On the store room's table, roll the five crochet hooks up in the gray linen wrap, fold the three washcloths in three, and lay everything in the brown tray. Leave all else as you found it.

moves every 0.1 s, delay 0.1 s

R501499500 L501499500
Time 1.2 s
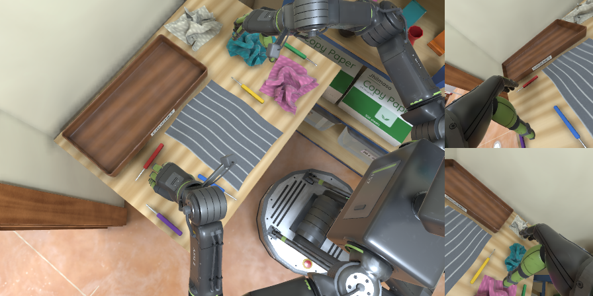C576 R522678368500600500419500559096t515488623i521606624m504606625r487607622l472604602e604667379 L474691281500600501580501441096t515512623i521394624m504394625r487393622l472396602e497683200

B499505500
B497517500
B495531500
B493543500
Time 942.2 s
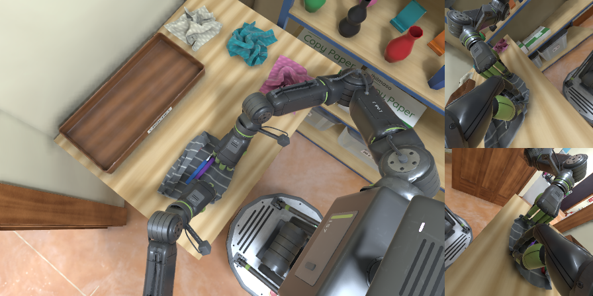C576 R509724299497600496439495421000t516542622i521556625m505555624r487552622l473554610e592692346 L489723272503600504437505423000t516455622i521442625m504444624r487447622l472445610e465693180

R497489501501501499500t500507497m500498499r500499500e493492504 L497490502499499501500r500501500l500501500
R497489502501501499500 L496489503499499500500t500493498
R497489502l500499500 L496489503499498500500
R496488503500502499500 L495489503499498499500
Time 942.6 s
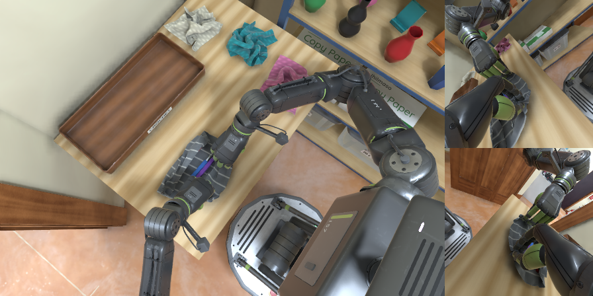C576 R507720300498600497438497421000t516542622i521555625m504554624r487551622l473553610e589689347 L488719273503600503438504422000t516455622i521442625m504445624r487447622l472446610e464691182

R495488504499502498500 L494489504498499498500t501493497i499508497m500502499
R494489505498501497500 L493489505498499497500r500501500l500501500
R493490505497501496500 L493489505497499497500
R493489506496502496500 L492490505497498496500
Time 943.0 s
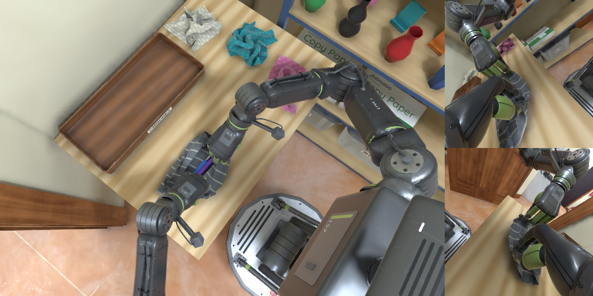C576 R505716302501600495436497423000t516542622i520555625m504554624r487551622l473553610e586687348 L485715275506600500440504420000t516455622i521442625m504445624r487448622l472446610e463689185

R493489506496501495500 L492490505497499495500e496492510
R493490505497501495500 L493490505497499495500
R492491505497501495500 L492490505496499496500
R492491505497500496500 L492491505496500496500
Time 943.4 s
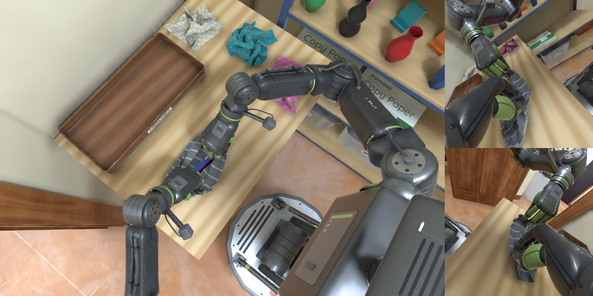C576 R502712304509599490435498424000t516542622i520555625m504554624r487551622l473553610e581685348 L482711277513599495441504419000t516455622i521442625m504445624r487449622l472447610e461686189

R493491506497500496500 L493491506497500495500
R493491505496500495500 L493492505497500495500
R493492505496500495500 L493492505496500495500
R493493504497500495500 L493493505496500496500
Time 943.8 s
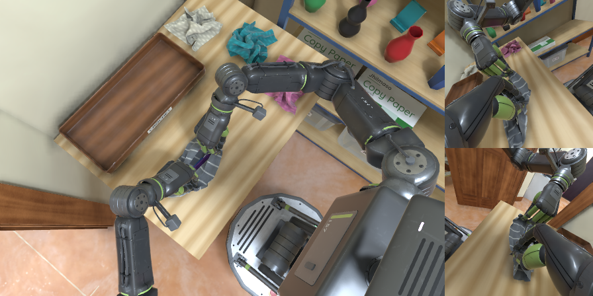C576 R498708307516597484435498424000t516542622i520555625m504554624r487551622l473553610e576683347 L478708280520597490441503419000t516455622i521442625m504445624r487449622l472447610e460684195

R494493504497500496500 L495493504497500496500
R495494504497500496500 L495494503497500496500
R496494503497500496500 L496495503497500496500
R496496503498500497500 L496495503498500497500
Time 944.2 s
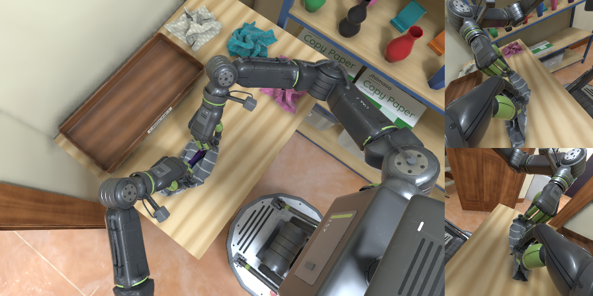C576 R496706308522595479435499424000t516542622i520555625m504554624r487551622l473553610e571681346 L476705281526595485442503419000t516455622i521442625m504445624r487449622l472447610e460682200

R497496502498500498500 L497496502498500497500
R499497501499500498500 L498497501
hold
hold
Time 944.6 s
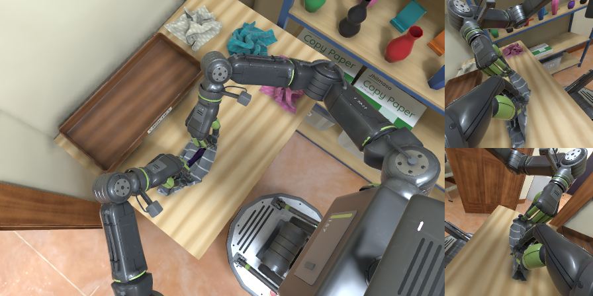C576 R495705309525594477435499424000t516542622i520555625m504554624r487551622l473553610e568680345 L475704283530594482442503419000t516455622i521442625m504445624r487449622l472447610e460681203

hold
hold
R501499499 L502499499
R503499497 L503499498 B502500500
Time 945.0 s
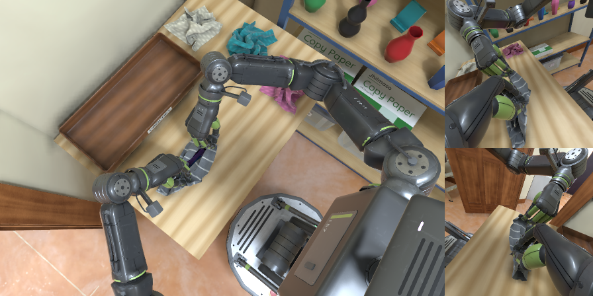C576 R495705309525594477435499424000t516542622i520555625m504554624r487551622l473553610e568680345 L475704282530594482442503419000t516455622i521442625m504445624r487449622l472447610e460681203

R505499496 L505499496 B506500500
R507500495 L507500494 B509500500
R508500494 L508500494 B510500500
R510499492 L511499492 B512500500
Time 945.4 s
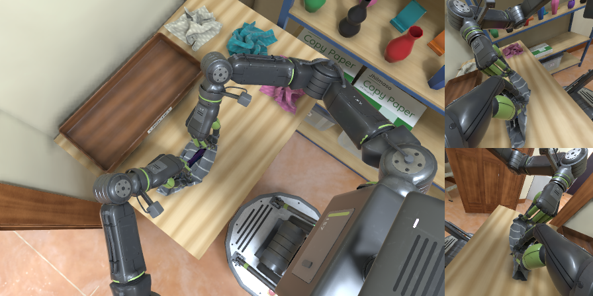C576 R495705309525594477434499424000t516542622i520555625m504554624r487551622l473553610e567681348 L475705282530594482442503419000t516455622i521442625m504445624r487449622l472447610e457682202

R512498491 L513498490 B514500500
R513499490 L513499490 B515500500
R513500490 L513500491 B515500500
R513499490 L513499491 B515500500
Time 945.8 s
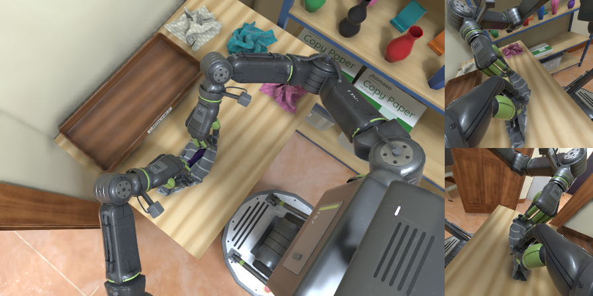C576 R495705309525594477435499424000t516542622i520555625m504554624r487551622l473553610e567682351 L475705282529594482442503419000t516455622i521442625m504445624r487449622l472447610e454683202

R513499491 L512498491 B514500500
R512499492 L511499491 B513500500
R510499492 L510499492 B512500500
R508499494 L509499493 B510500500
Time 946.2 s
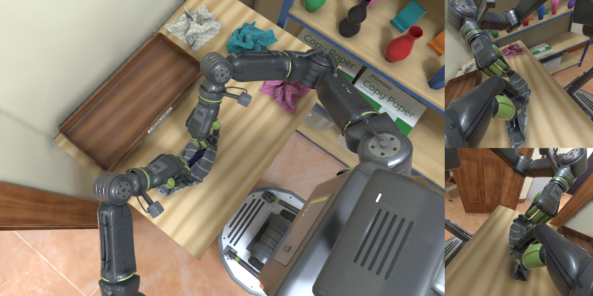C576 R495705309525594477435499424000t516542622i520555625m504554624r487551622l473553610e566683355 L475705282530594482442503419000t516455622i521442625m504445624r487449622l472447610e449684202

R506499496 L506499495 B507500500
R505499497 L504499497 B504500500
R503498497
hold
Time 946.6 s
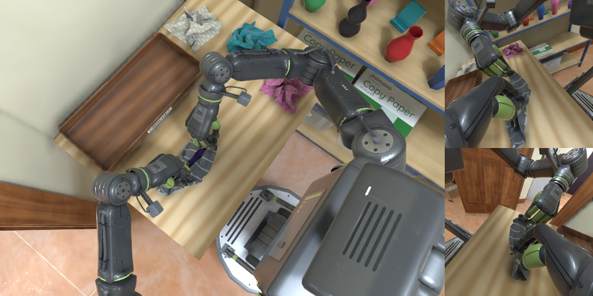C576 R495705309525594477435499424000t516542622i520555625m504554624r487551622l473553610e565684358 L475705282530594482442503419000t516455622i521442625m504445624r487449622l472447610e447685202

L501499499
hold
hold
R499498501499500499500 L499498501499500499500
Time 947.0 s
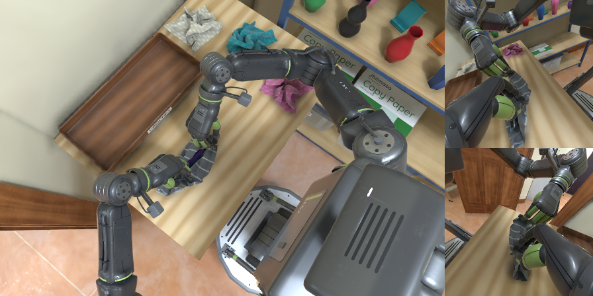C576 R495705309525594477435499424000t516542622i520555625m504554624r487551622l473553610e565684358 L475705282530594482442503419000t516455622i521442625m504445624r487449622l472447610e447685202

R497497502498500497500 L497497502498500497500
R496497503497500496500 L496497503497500496500
R495497504496500495500 L495496504497500495500
R494497505496500495500 L494496505496500494500
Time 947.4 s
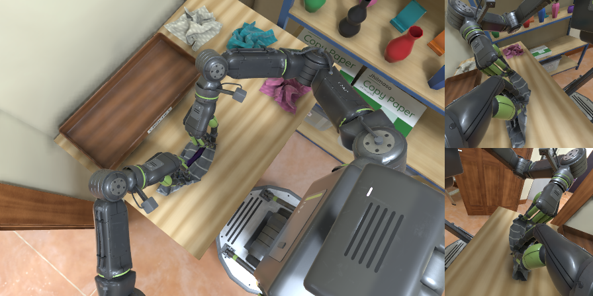C576 R493704310531591473434500425000t516542622i520555625m504554624r487551622l473553610e562683357 L473704284535591479442503419000t516455622i521442625m504445624r487449622l472447610e447684205

R493497505496500494500 L492496506495500494500
R491497506495500493500 L492498506495500494500
R491498506494500493500 L492499506495500493500
R491499506495500492500 L491499506494499493500
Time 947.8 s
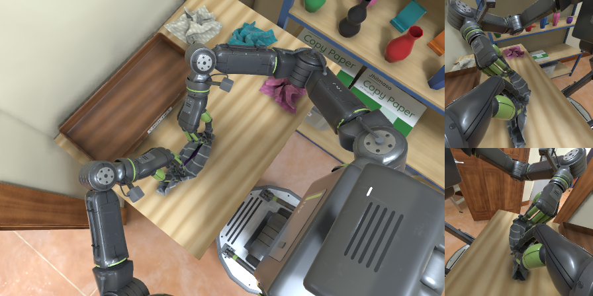C576 R490703313538586467434500424000t515542622i520555625m504554624r487551622l473553610e558683356 L470703286543586473442503418000t516455622i521442625m504445624r487449622l472447610e447684209

R491500506495501492500 L490499507493498493500
R490501507496502492500 L490501507492497494500
R490502507496503491500 L491501507492496495500
R490501507497503491500 L491501507492495495500
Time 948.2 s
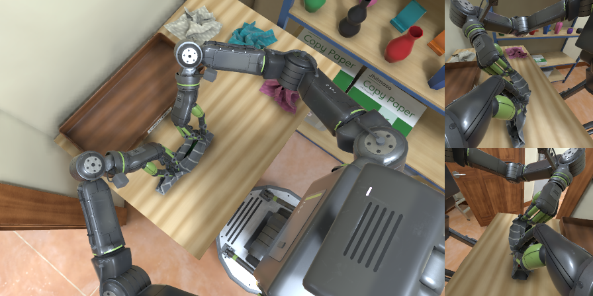C576 R486703316548578460433503426000t515542622i520555625m504554624r487551622l473553610e551682353 L466703289552578466445500416000t516455622i521442625m504445624r487449622l472447610e448682216

R491501507497503492500 L491502506492496495500
R492502506498503492500 L491503506493497496500
R492503506498502493500 L492503506494497497500
R493504505498502494500 L493503505495497497500
